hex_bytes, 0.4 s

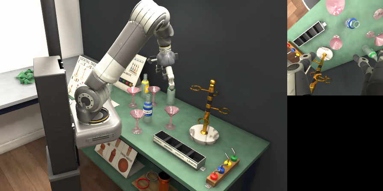R 152 566 1246, 15 99 -1, -16 3 99, 119, tips 0 -74 176, 30 125 157, 0 68 178, -30 124 157. Base. Camera 879, 1 47 88, 100 -3 0

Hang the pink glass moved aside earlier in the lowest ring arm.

7BF814C648077D37DB6848008948188007BF8388006A47FC8007C283C800800800
